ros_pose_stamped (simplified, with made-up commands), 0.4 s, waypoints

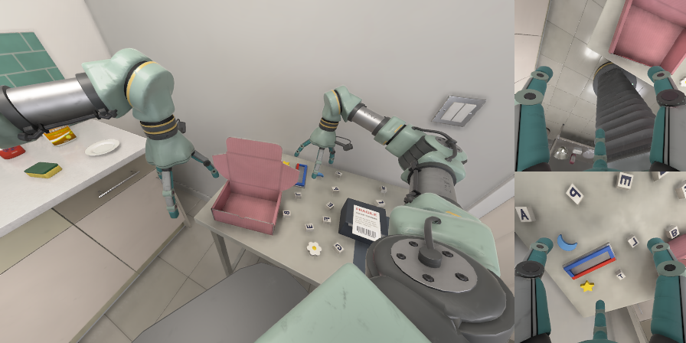R 431 -523 980, 1 11 -99, 27 96 11, 142, tips 0 -82 147, 71 41 147, -71 41 147. L 450 -50 1095, 0 0 -100, 0 -100 0, 142, tips 0 82 147, 71 -41 147, -71 -41 147. Base. Camera 98 -48 1411, 63 -39 -67, -53 -85 0
right_pose: {position: {x: 0.4315, y: -0.5228, z: 0.9801}, orientation: {x: -0.137, y: -0.989, z: -0.056, w: 0.004}}
right_gripper: {position: 0.1421}
right_thumb: {thumb_x: 0.0000, thumb_y: -0.0818, thumb_z: 0.1467}
right_index: {index_x: 0.0707, index_y: 0.0408, index_z: 0.1467}
right_middle: {middle_x: -0.0707, middle_y: 0.0408, middle_z: 0.1467}
left_pose: {position: {x: 0.4505, y: -0.0502, z: 1.0949}, orientation: {x: -1.000, y: -0.002, z: 0.001, w: 0.000}}
left_gripper: {position: 0.1421}
left_thumb: {thumb_x: 0.0000, thumb_y: 0.0820, thumb_z: 0.1466}
left_index: {index_x: 0.0711, index_y: -0.0411, index_z: 0.1465}
left_middle: {middle_x: -0.0711, middle_y: -0.0410, middle_z: 0.1465}
base: {forward: 0.0000, left: 0.0000, turn_left: 0.000}

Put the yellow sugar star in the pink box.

right_pose: {position: {x: 0.4817, y: -0.5004, z: 0.9982}, orientation: {x: -0.120, y: -0.993, z: 0.001, w: 0.000}}
left_pose: {position: {x: 0.4502, y: -0.0504, z: 1.0952}, orientation: {x: -1.000, y: -0.002, z: 0.001, w: 0.000}}
base: {forward: 0.0000, left: -0.0001, turn_left: 0.000}
